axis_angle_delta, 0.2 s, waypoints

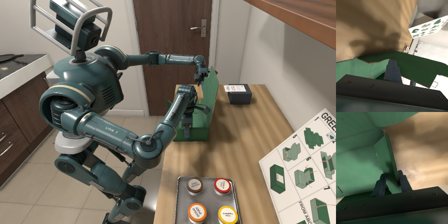R 450 -56 824, 0 0 -100, 2 -100 0, 34. L 547 205 888, 10 -87 -49, 7 -48 87, 0. Base. Camera 453 -740 1417, -10 82 -57, 99 8 -6

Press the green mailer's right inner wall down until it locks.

right position: 0.0 0.0 -0.2; rotation: -0.86 -0.03 -0.51 0.9; gripper: 2.5
left position: 0.0 0.0 0.0; rotation: -0.41 0.57 -0.71 0.1
base: 0.0 0.0 0.0
